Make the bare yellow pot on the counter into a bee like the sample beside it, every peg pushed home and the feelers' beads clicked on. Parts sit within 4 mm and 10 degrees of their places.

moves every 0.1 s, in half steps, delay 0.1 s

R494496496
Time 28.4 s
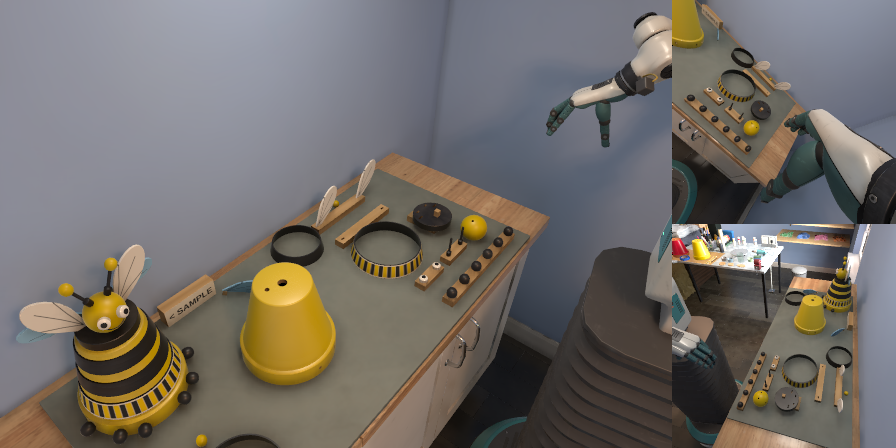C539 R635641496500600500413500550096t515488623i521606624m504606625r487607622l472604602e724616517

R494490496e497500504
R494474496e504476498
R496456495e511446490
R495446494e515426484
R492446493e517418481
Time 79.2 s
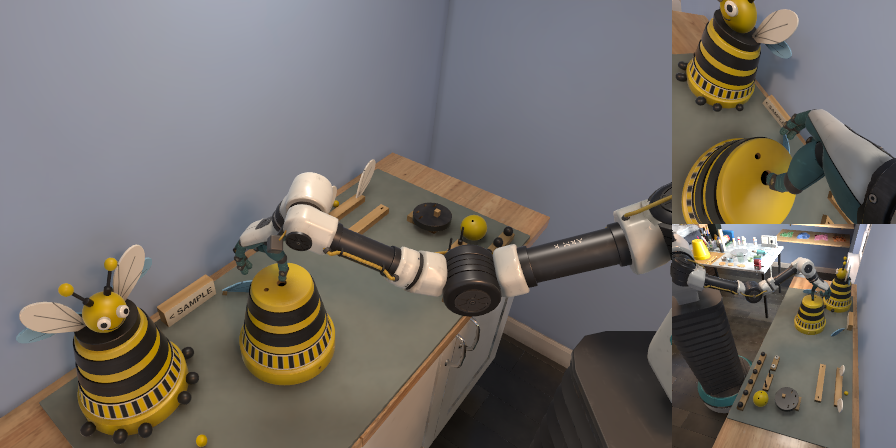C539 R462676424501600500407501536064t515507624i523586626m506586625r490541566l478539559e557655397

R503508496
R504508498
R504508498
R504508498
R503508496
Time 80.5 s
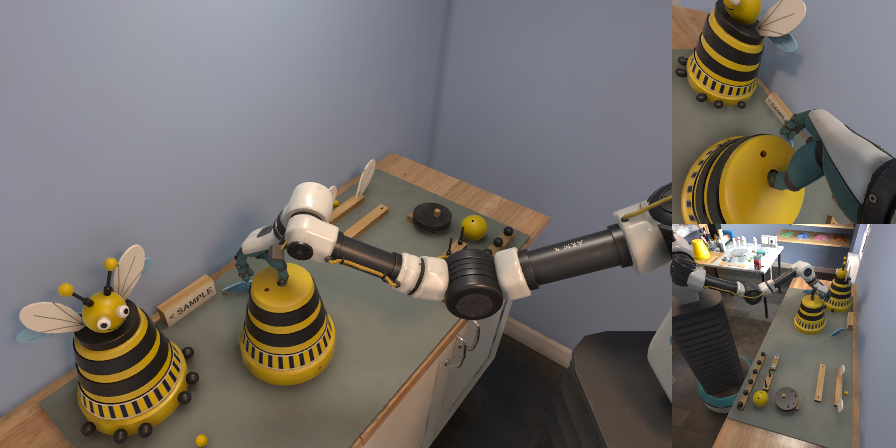C539 R462680424501600500407501536063t516508625i523586626m506586625r490541566l478539559e558657397

R507494497499500503500t499510500i500489500
R509494496t500512500i500488500m500488500
R509496496t500502500i500499500m500499500
R508496494t501522496i499489498m499490497r500500498l501501499
Rt503540487i498479495m499481493r500500497l501500497
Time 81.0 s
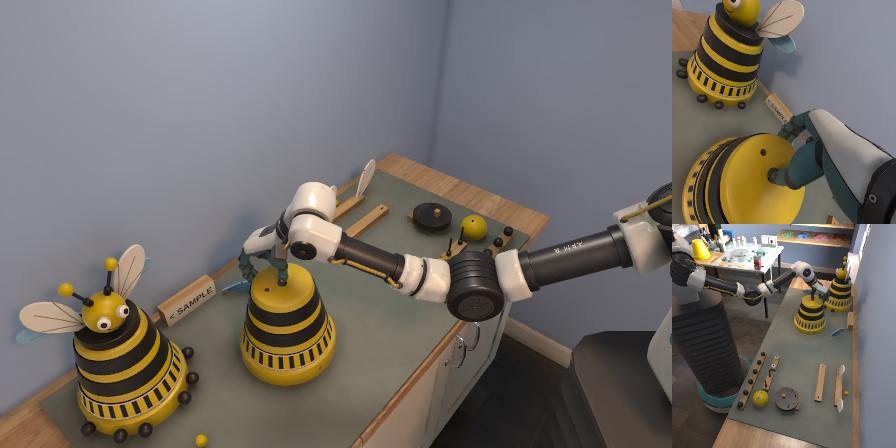C539 R463680424500600500407500536048t516515625i524578626m507578626r490541566l478539559e559659397

Rt505549480i497472492m499475490
Rt505547481r500500497l501500497
Rt505549478i497469490m499471489r500500497
R504492498500502500500l501501498
R512492506500506500500t505545482i498471492m500474491r500500497l500500498
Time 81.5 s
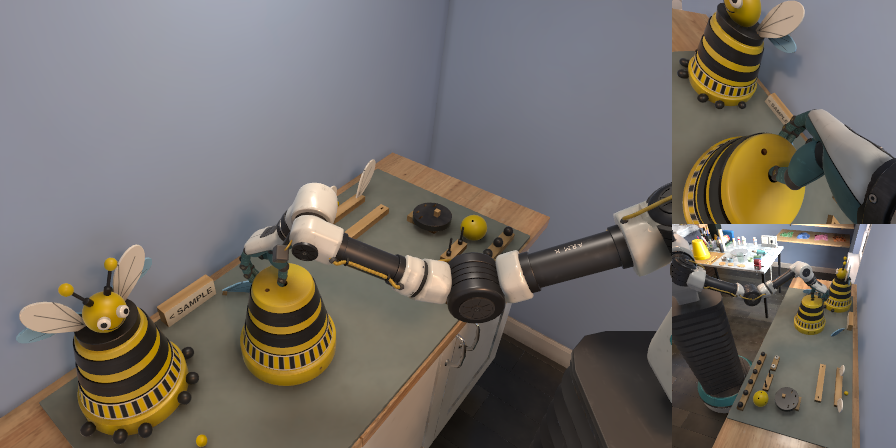C539 R464680423499600500407499536044t515518624i523577625m505577625r490540562l479539555e559659397

R526492517500512500500t504540485i499475493m500477492l500500498
R538492528502516499500t505544483i498472493m500474491r500501497l500500498
R548492535501520497500t504546480i497470491m499472489r500501497l500501498
R554494534499520498500t503545481m499473490
R555498531498520496500r500501498l500501499
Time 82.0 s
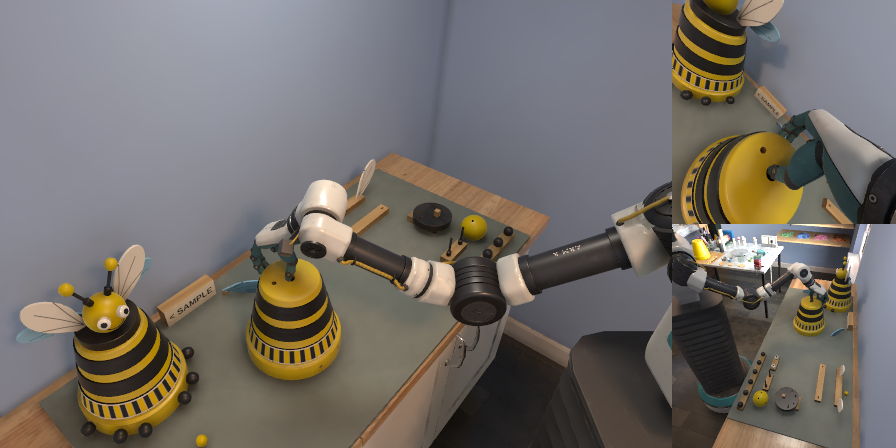C539 R470678429497600500412497548044t518519624i523578626m506577625r490541558l479540552e563665400

R555504531499520494500t501545482l500501499
R556508533498522492500
R557510535498522492500t500545481r499501499l500501499
R557514535498520492500
R557514535498520492500t501547479i498470492
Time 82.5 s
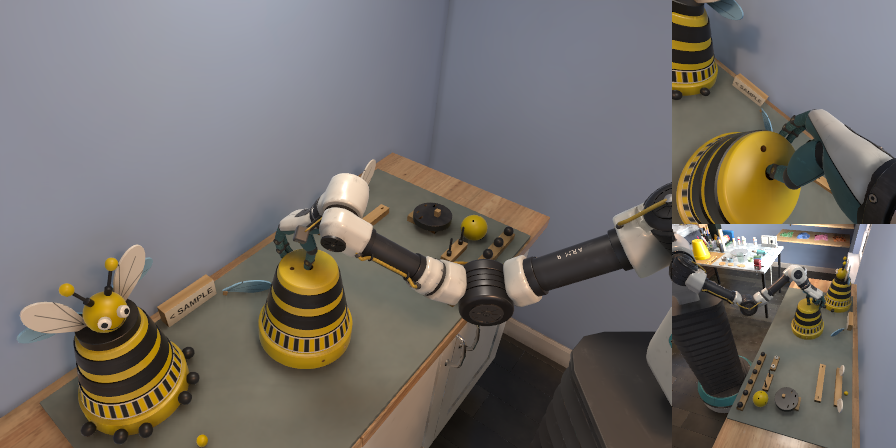C539 R480677436496600501421497562044t520519624i523579626m506577625r490542556l478542551e568669404

R557514535498520490500
R558514534498520490500t500548478i498468491m499472489
R558514532498520492500t499548478
R551516529498518492500
R542514522498514492500
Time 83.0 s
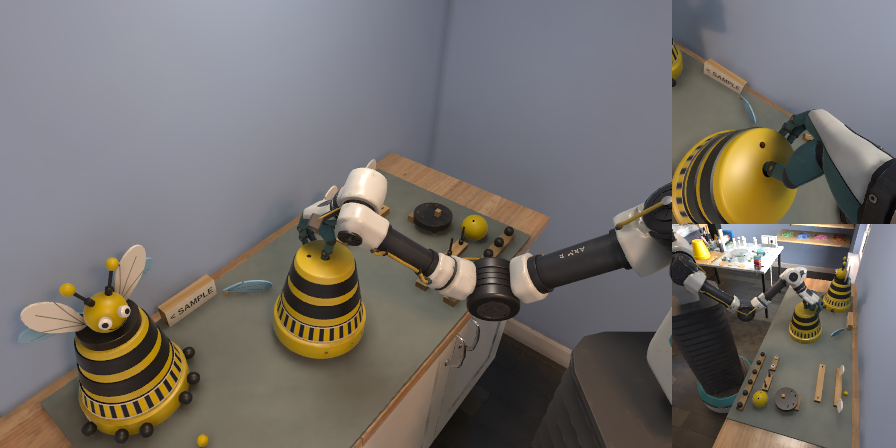C539 R491677445497600501434497575042t527521624i525580626m505576625r489543556l478542551e574674410

R530514512
R521512503497502493500
R515510499
hold
hold
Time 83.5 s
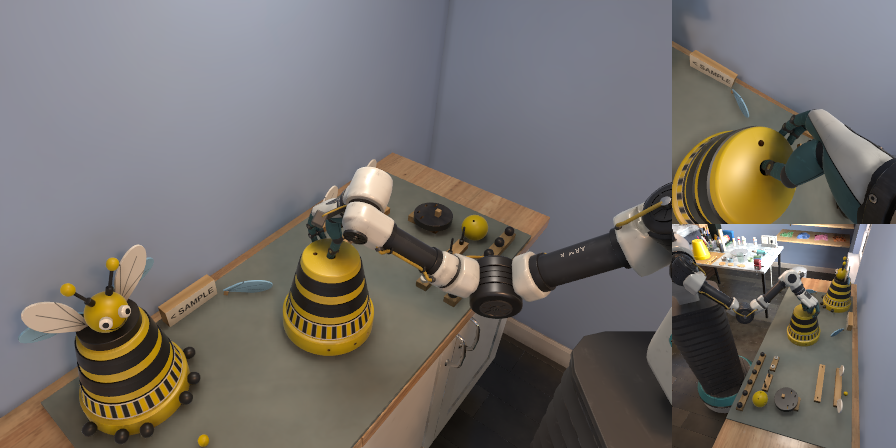C539 R494679447499600501437499578042t529521624i524580626m504575625r489543556l478542551e576674412

hold
Rt492547479i497468491m501475490
hold
Rt491546480i497470492m501477491
Rt491544482i497471493
